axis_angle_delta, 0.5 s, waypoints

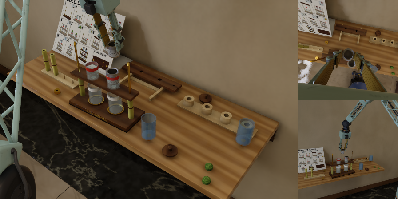R 835 186 320, 25 -6 -97, -21 -98 1, 52. Base. Camera -164 -387 957, 72 30 -63, 39 -92 0

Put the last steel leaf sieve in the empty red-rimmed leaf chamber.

position: -3.3 8.6 -2.4; rotation: 0.72 0.63 0.30 0.7; gripper: 4.3
base: 0.0 0.0 0.0
